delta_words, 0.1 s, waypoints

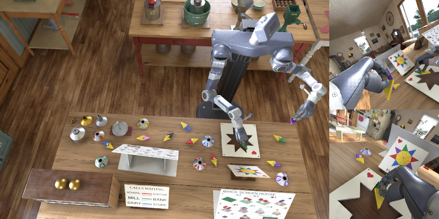R 560 1582 622, 28 95 -15, 16 -20 -97, 6, tips 15 36 124, 24 56 125, 7 59 125, -10 43 56, -22 41 51. L 857 1382 712, -47 81 -36, 35 54 76, 6, tips 16 -34 124, 24 -53 125, 6 -58 125, -10 -43 56, -22 -42 51. Base. Camera 1664, -1 87 49, 100 1 0

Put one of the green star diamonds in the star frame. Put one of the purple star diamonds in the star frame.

R right 4 down 13 near 2 tipaway 0 close 6t501511496i499496499m499495498r500500500l501499501 L right 0 tipaway 0 close 6t500492498i499503499m499507497r500500500l501500499 B500500500
